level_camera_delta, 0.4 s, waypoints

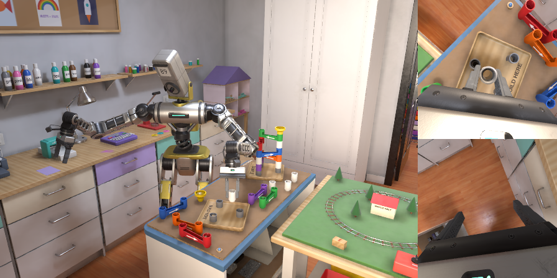R -762 590 1536, -27 93 -25, -68 0 73, 110. L 88 669 1258, -4 89 -45, -100 0 9, 31. Base. Camera 780, -1 31 95, 100 2 0

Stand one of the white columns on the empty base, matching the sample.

R500500500499500500500 L500507500500500500490 B500500500
